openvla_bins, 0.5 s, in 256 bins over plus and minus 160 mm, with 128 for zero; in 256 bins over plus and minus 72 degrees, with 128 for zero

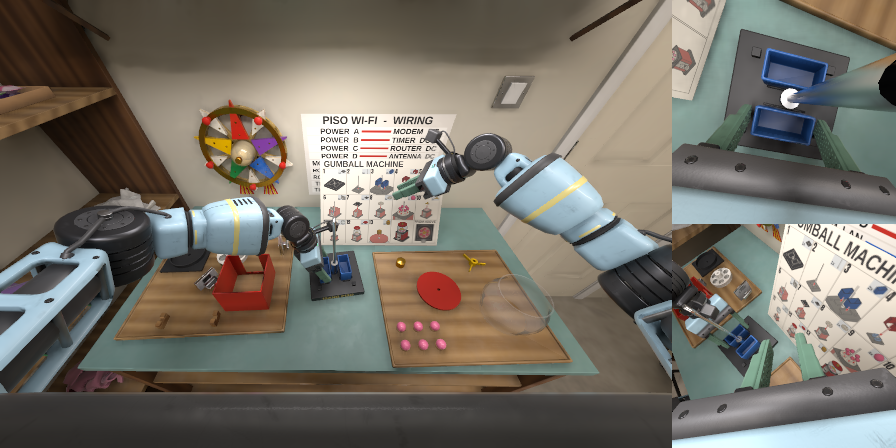R 172 -88 599, -63 26 74, 49 -60 63, 29. L -34 129 684, 36 63 69, 14 69 -71, 79. Base. Head 0 44. Camera 628, 0 -72 -70

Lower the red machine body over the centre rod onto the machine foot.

128 128 128 128 128 128 68 95 109 85 126 120 140 143 128 128 128 128 128
